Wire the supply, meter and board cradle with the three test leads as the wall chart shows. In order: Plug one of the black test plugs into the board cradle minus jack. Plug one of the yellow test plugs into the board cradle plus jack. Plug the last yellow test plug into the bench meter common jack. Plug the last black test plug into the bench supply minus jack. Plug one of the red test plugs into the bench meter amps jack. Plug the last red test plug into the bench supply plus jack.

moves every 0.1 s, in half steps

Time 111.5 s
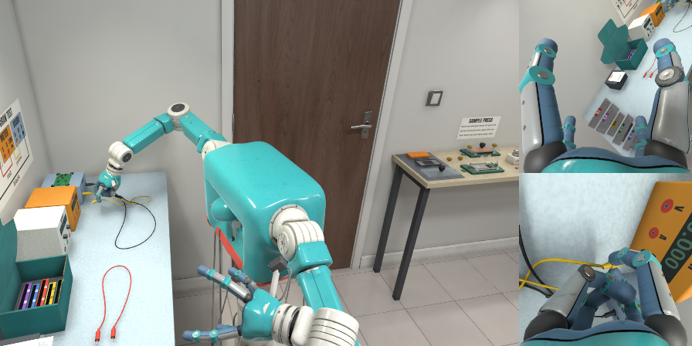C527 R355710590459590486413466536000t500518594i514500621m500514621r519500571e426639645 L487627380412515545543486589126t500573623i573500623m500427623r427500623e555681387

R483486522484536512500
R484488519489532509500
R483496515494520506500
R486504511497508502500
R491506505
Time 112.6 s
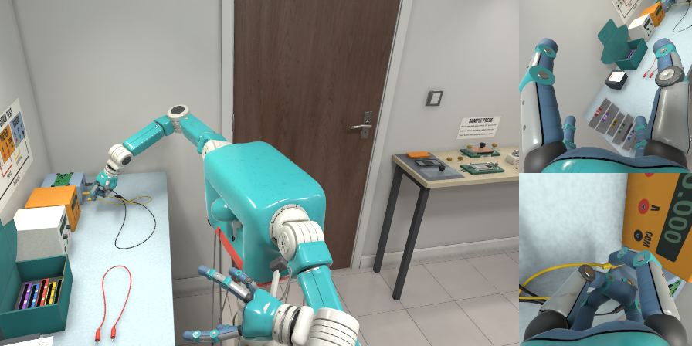C527 R350712592451587489424464554000t500518594i514500621m500514621r519500571e425643645 L487627380412515545543486589126t500573623i573500623m500427623r427500623e555681387

R493528474499502498500
R490520480
R485508488500500500500
R490500495
hold
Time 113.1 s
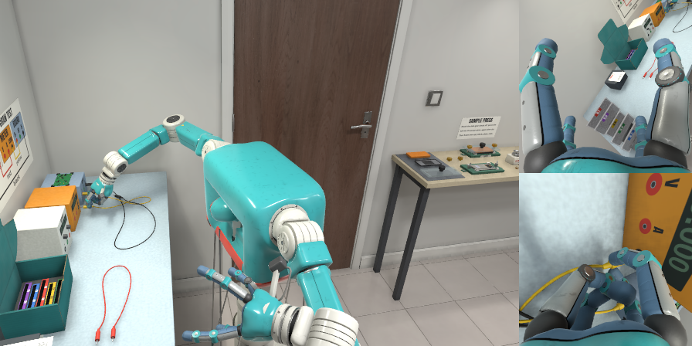C527 R347717588452587489424465555000t500518595i514500621m500514621r519500571e421651643 L486627380412515545543486589126t500573623i573500623m500427623r427500623e555681387

hold
R496498500
R491500501
R488498500
R490498499
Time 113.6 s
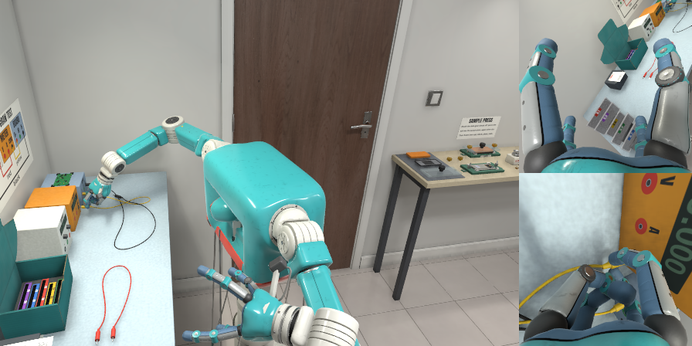C527 R344717588452587489424465555000t500518594i514500621m500514621r519500571e420652642 L487627380412515545543486589126t500573623i573500623m500427623r427500623e555681387

hold
hold
R497496499
hold
hold
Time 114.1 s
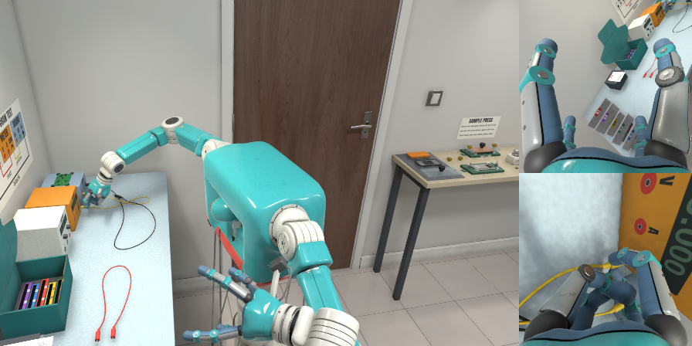C527 R344717588452587489424465555000t500519595i514500621m500514621r519500571e420653642 L487627380412515545543486589126t500573623i573500623m500427623r427500623e555681387

R495496499
R489496497
R485494498
R485494498
R484494496
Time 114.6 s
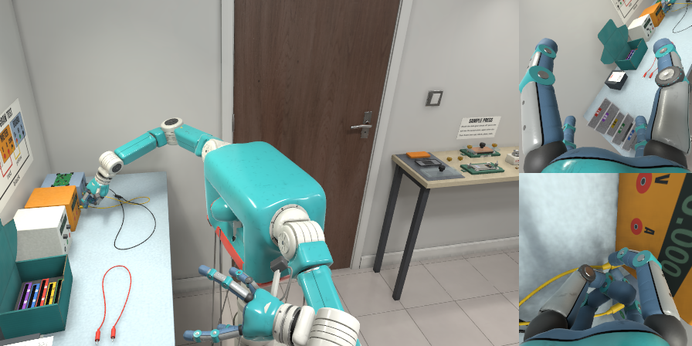C527 R342717587452587489424465555000t500518594i513500620m500514621r519500571e419654641 L487627380412515545543486589126t500573623i573500623m500427623r427500623e555681387

R481494495
R492502498
R498502501
hold
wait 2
R500498500
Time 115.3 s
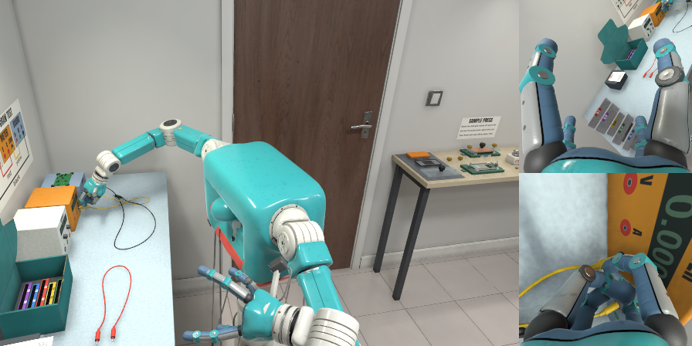C527 R340716587451587489424465555000t500518593i505500615m500507616r519500572e418655640 L487627380412515545543486589126t500573623i573500623m500427623r427500623e555681387

hold
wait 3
Ri491500496m500489496
Ri520500508m500520507
hold
Ri520500507m500518505
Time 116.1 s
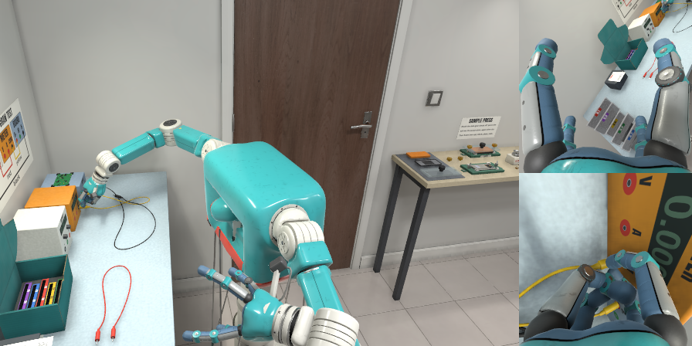C527 R340716587452587489424465555000t500518594i515500620m500517621r519500571e418655640 L487627380412515545543486589126t500573623i573500623m500427623r427500623e555681387

Ri513500503
Ri506500501
hold
hold
hold
R507496503
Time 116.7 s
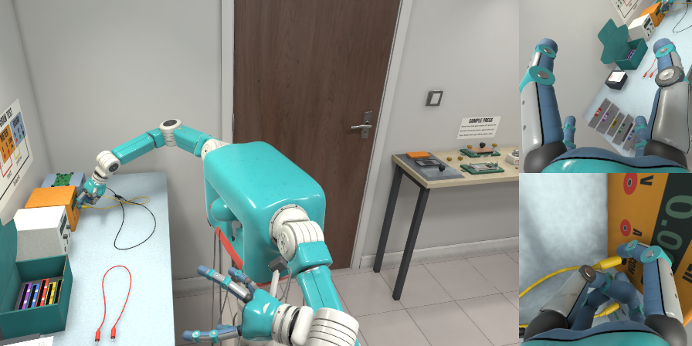C527 R340716587452587489424465555000t500519594i527500623m500526623r519500572e418655640 L487627380412515545543486589126t500573623i573500623m500427623r427500623e555681387

R512494504
R514494503
R513494502
hold
hold
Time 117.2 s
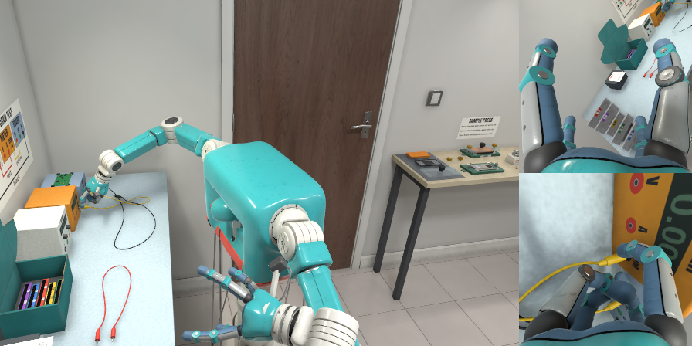C527 R343715587452587489424465555000t500519595i527500623m500526623r519500571e420653641 L487627380412515545543486589126t500573623i573500623m500427623r427500623e555681387

R503498501
hold
hold
hold
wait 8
R501508497
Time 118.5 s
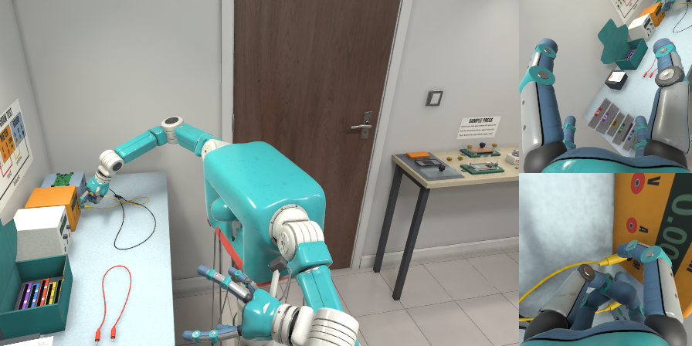C527 R343715587452587489424465555000t500519595i527500623m500526623r519500571e420653641 L487627380412515545543486589126t500573623i573500623m500427623r427500623e555681387

R500516496
R501512497
hold
hold
hold
Ri491500500m500491500
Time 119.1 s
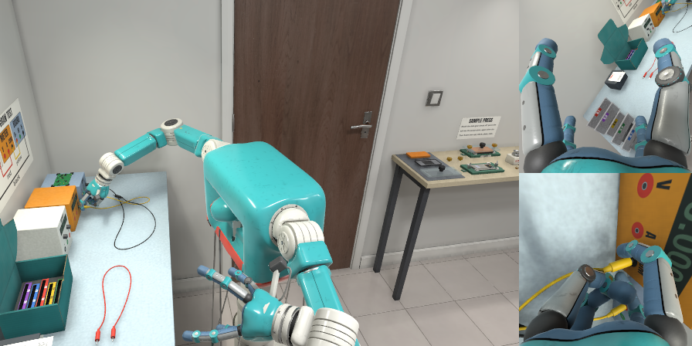C527 R343718587452587489424465555000t500519594i527500623m500526623r519500571e419655641 L487627380412515545543486589126t500573623i573500623m500427623r427500623e555681387

Ri486500499m500485499
Ri477500489m500477489
Ri477500488m500478488
R503498501498500501500i479500486m500488499
R503498501i479500486m500480488
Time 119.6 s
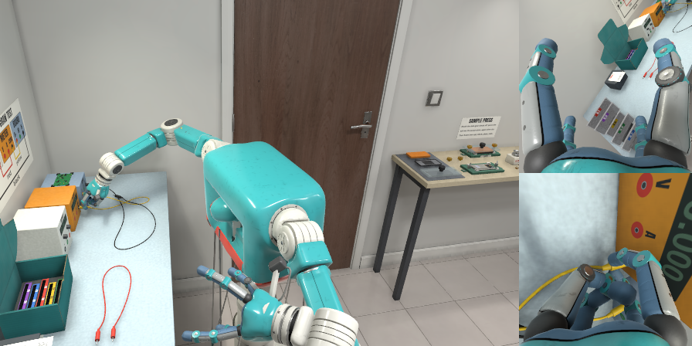C527 R343718587451587488424465555000t500518595i513500620m500514621r519500571e419655641 L486627380412515545543486589126t500573623i573500623m500427623r427500623e555681387

Rm500479485
Ri480500486m500478482
Rm500479484
hold
hold
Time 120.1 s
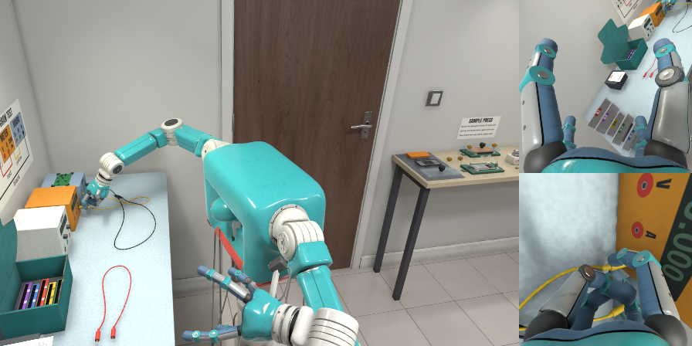C527 R343718587451587488424465555000t500519594i513500620m500514621r519500571e419655641 L487627380412515545543486589126t500573623i573500623m500427623r427500623e555681387

R495496499
R489494497
R484490496
R479488496
R481488495
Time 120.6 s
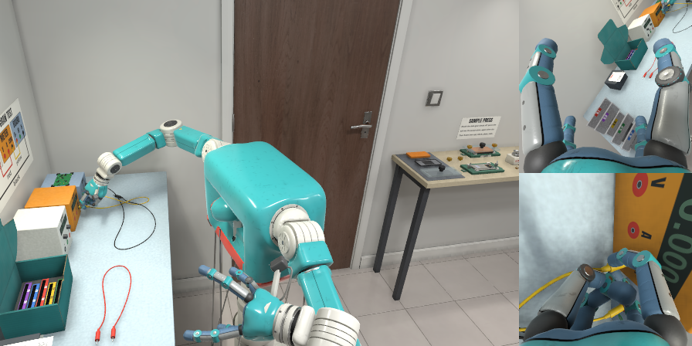C527 R341718587452587489424465555000t500519595i513500619m500514620r519500571e418656640 L487627380412515545543486589126t500573623i573500623m500427623r427500623e555681387

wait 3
R488492496
R486492497
hold
hold
R492494498
